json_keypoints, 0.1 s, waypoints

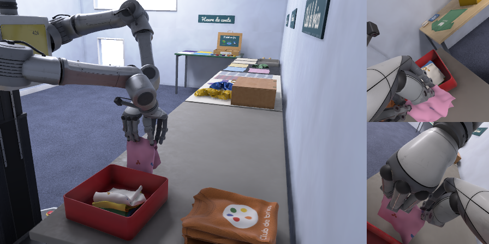R 703 -61 178, 0 2 -100, 4 100 2, 0, tips 17 39 135, 27 52 135, 9 56 136, -12 51 132. L 620 -66 178, 0 -1 -100, 4 100 -1, 0, tips 17 -42 134, 25 -55 136, 4 -53 135, -11 -51 132. Base. Camera 1107 -946 586, -30 90 -33, 95 33 3
{"right": {"points": [703.1, -62.4, 298.2, 702.9, -70.6, 178.1, 703.6, -50.6, 178.4], "thumb": [16.7, 39.3, 134.5], "index": [26.8, 52.2, 135.1], "middle": [8.8, 55.8, 136.0], "ring": [-11.7, 51.3, 131.5]}, "left": {"points": [619.9, -64.5, 297.9, 620.2, -56.1, 177.8, 619.5, -76.1, 178.0], "thumb": [17.1, -41.7, 133.8], "index": [25.4, -54.8, 135.7], "middle": [3.8, -53.2, 135.2], "ring": [-11.2, -51.4, 131.7]}, "base": [0.0, 0.0, 0.000]}

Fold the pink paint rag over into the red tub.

{"right": {"points": [703.1, -62.0, 298.2, 702.8, -70.3, 178.0, 703.6, -50.3, 178.3], "thumb": [20.6, 73.7, 118.4], "index": [19.6, 34.7, 126.6], "middle": [6.0, 44.3, 129.4], "ring": [-11.7, 51.2, 131.5]}, "left": {"points": [619.6, -63.4, 298.0, 620.0, -55.1, 177.9, 619.3, -75.1, 178.2], "thumb": [20.4, -72.4, 119.5], "index": [20.8, -37.7, 127.6], "middle": [5.6, -43.5, 130.6], "ring": [-11.1, -51.2, 131.7]}, "base": [-0.2, -0.6, 0.000]}
